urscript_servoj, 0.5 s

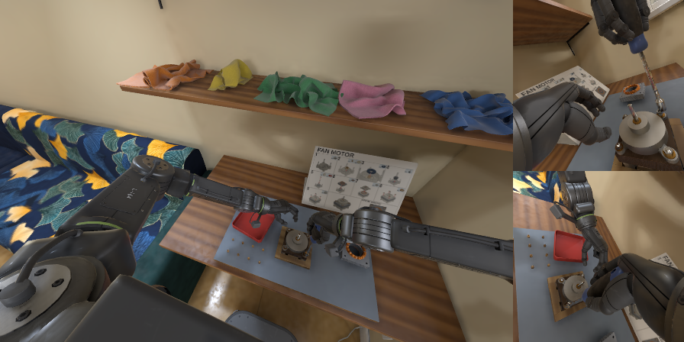R joints 84 47 -107 130 47 -53 59, 400 -68 249, -10 1 -100, 77 64 -7, 20, tips 13 22 104, 21 53 106, 5 56 105, -8 36 47, -18 35 43. L joints 69 37 -115 90 43 12 41, 479 12 151, -1 -51 -86, -53 73 -43, 26, tips 12 -20 104, 20 -59 106, 5 -58 105, -8 -34 55, -18 -33 50. Torso joints 841. Base. Camera 131 26 753, 66 23 -71, 33 -94 0
servoj([1.4706, 0.8239, -1.8742, 2.2638, 0.8121, -0.9201, 1.0250]) # right
rq_move(191) # right
set_thumb([0.013, 0.022, 0.104]) # right
set_index([0.021, 0.053, 0.106]) # right
set_middle([0.005, 0.056, 0.105]) # right
set_ring([-0.008, 0.036, 0.047]) # right
set_little([-0.018, 0.035, 0.043]) # right
servoj([1.2083, 0.6457, -2.0051, 1.5742, 0.7571, 0.2074, 0.7136]) # left
rq_move(173) # left
set_thumb([0.012, -0.020, 0.104]) # left
set_index([0.020, -0.059, 0.106]) # left
set_middle([0.005, -0.058, 0.105]) # left
set_ring([-0.008, -0.034, 0.055]) # left
set_little([-0.018, -0.033, 0.050]) # left
set_torso([0.841])
set_base([0.000, 0.000, 0.0000])

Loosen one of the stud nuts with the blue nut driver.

servoj([1.3963, 0.7410, -1.8297, 2.3141, 0.6082, -1.2505, 1.5432]) # right
rq_move(238) # right
set_thumb([0.013, 0.032, 0.102]) # right
set_index([0.020, 0.048, 0.104]) # right
set_middle([0.006, 0.051, 0.104]) # right
set_ring([-0.009, 0.035, 0.047]) # right
servoj([1.2103, 0.6474, -2.0046, 1.5781, 0.7581, 0.2047, 0.7138]) # left
set_index([0.020, -0.059, 0.105]) # left
set_middle([0.005, -0.059, 0.105]) # left
set_ring([-0.008, -0.034, 0.056]) # left
set_little([-0.018, -0.033, 0.049]) # left
set_torso([0.840])
set_base([0.000, 0.000, 0.0002])
